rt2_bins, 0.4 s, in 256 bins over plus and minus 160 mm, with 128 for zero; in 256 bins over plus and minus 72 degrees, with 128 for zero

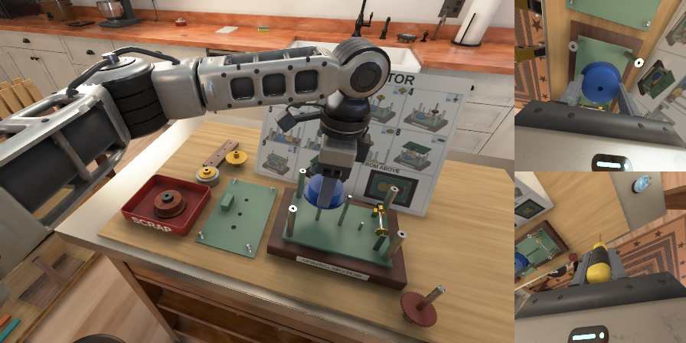R 403 -366 324, 2 -1 -100, -25 -97 1, 29. L 456 5 146, 0 0 -100, 100 2 0, 58. Base. Head 18 41. Camera 121 26 454, 72 24 -66, 31 -95 0

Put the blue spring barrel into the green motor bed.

0 128 128 128 128 128 128 211 128 128 111 128 128 128 144 128 128 128 128 128
